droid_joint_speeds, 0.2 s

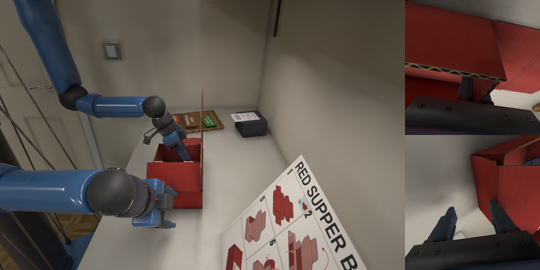R joints 6 7 92 35 -87 -4, 535 -133 71, 25 55 -80, -7 83 55, 65. L joints -10 0 96 -6 -71 16, 528 158 22, 43 2 -90, -8 100 -1, 6. Torso joints 803. Base. Camera 657 -510 518, -8 86 -51, 100 9 -1

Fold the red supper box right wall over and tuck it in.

[-0.21, -0.14, 0.28, 0.09, 0.20, 0.30, 0.31, 0.02, 0.00, -0.01, 0.01, 0.01, -0.02, 1.00, 0.000, 0.000, 0.000, 0.00]
